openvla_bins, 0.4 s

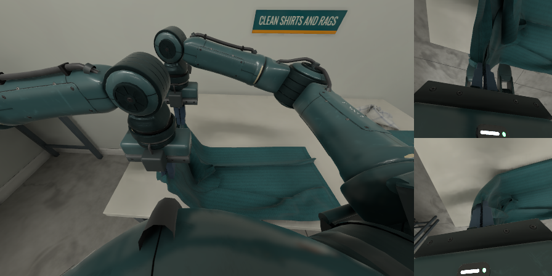R -85 -58 452, -4 70 72, 100 2 3, 2. L -90 80 320, -4 70 71, 100 3 2, 5. Base. Head -14 46. Camera 1276, 0 -70 -72

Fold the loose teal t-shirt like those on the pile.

161 108 107 128 124 132 0 161 108 107 129 123 133 0 128 128 128 128 128
